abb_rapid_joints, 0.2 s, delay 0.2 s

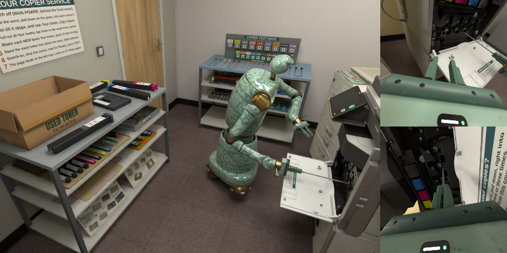R joints -11 17 11 107 -7 17 -72, 492 -369 600, 100 1 -2, -2 0 -100, 4. L joints 80 35 -103 124 -5 -66 -75, 529 -9 675, 73 -59 -35, -63 -78 0, 28. Torso joints 94. Base. Camera 330 -1739 1629, -36 79 -50, 91 41 0
T_ROB_R: MoveAbsJ [-11.3,16.9,10.6,106.9,-6.6,17.2,-72.2], vmax, fine, tool0;
T_ROB_R: g_MoveTo 3.6;
T_ROB_L: MoveAbsJ [80.2,34.7,-103.5,123.9,-4.7,-65.5,-74.5], vmax, fine, tool0;
T_ROB_L: g_MoveTo 27.7;
Set_torso [94.3];
Set_base [0.0,0.0,0.0];

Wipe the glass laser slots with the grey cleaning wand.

T_ROB_R: MoveAbsJ [-4.3,18.8,8.0,104.1,-5.5,10.4,-69.5], vmax, fine, tool0;
T_ROB_R: g_MoveTo 0.0;
T_ROB_L: MoveAbsJ [80.3,34.7,-103.5,123.8,-4.7,-65.5,-74.5], vmax, fine, tool0;
